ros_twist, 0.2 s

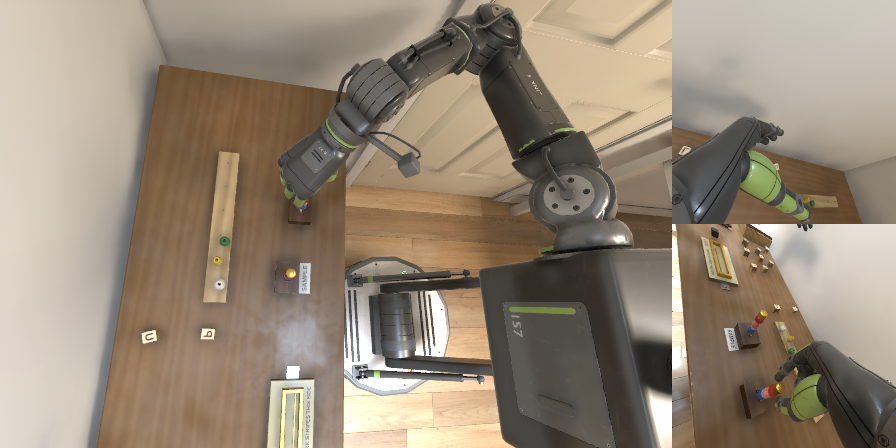R 405 -284 107, 1 0 -100, 77 64 0, 9, tips 8 29 125, 22 62 126, 7 45 70, -9 41 62, -22 41 56. L 591 108 259, -1 -95 -30, -97 -7 24, 96, tips 15 12 123, 21 -106 124, 4 -106 125, -13 -107 122, -28 -104 102. Camera 480 -100 662, -22 -22 -95, -98 5 21

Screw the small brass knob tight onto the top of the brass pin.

right_twist: {linear: {x: 0.000, y: 0.000, z: 0.000}, angular: {x: 0.00, y: 0.00, z: 0.00}}
right_gripper: {position: 0.000}
right_thumb: {thumb_x: -0.005, thumb_y: 0.021, thumb_z: 0.001}
right_index: {index_x: 0.003, index_y: -0.017, index_z: -0.004}
right_middle: {middle_x: 0.000, middle_y: 0.000, middle_z: 0.000}
right_ring: {ring_x: 0.000, ring_y: 0.000, ring_z: 0.000}
right_little: {little_x: 0.000, little_y: 0.000, little_z: 0.000}
left_twist: {linear: {x: 0.000, y: 0.000, z: 0.000}, angular: {x: 0.00, y: 0.00, z: 0.00}}
left_gripper: {position: 0.096}
left_thumb: {thumb_x: 0.000, thumb_y: 0.000, thumb_z: 0.000}
left_index: {index_x: 0.000, index_y: 0.000, index_z: 0.000}
left_middle: {middle_x: 0.000, middle_y: 0.000, middle_z: 0.000}
left_ring: {ring_x: 0.000, ring_y: 0.000, ring_z: 0.000}
left_little: {little_x: 0.000, little_y: 0.000, little_z: 0.000}
